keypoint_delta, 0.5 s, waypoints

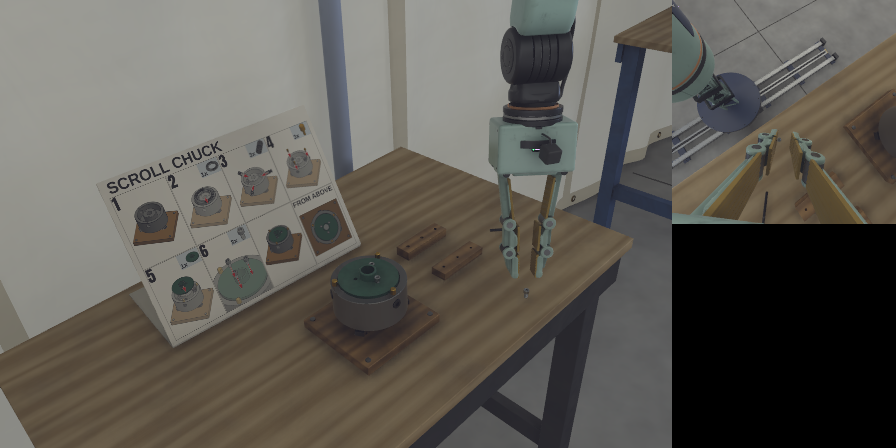R 267 657 828, -2 97 -25, -100 -2 3, 25. Camera 1597, -5 56 83, 100 8 0

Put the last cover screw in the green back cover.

R507510501502499498502501500
